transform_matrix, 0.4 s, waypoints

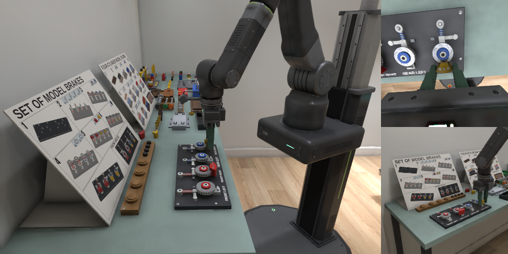R 446 -31 45, 0 1 -100, -42 -91 0, 32. Base. Camera 825 612 405, -40 -83 -38, -90 43 0
matrix: 0.909 -0.416 -0.002 0.446 -0.416 -0.909 0.006 -0.031 -0.004 -0.004 -1.000 0.045; gripper: 0.032
base: 0.000 0.000 0.000

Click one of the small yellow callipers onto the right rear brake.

matrix: 0.909 -0.416 -0.001 0.446 -0.416 -0.909 0.005 -0.031 -0.003 -0.004 -1.000 0.039; gripper: 0.001
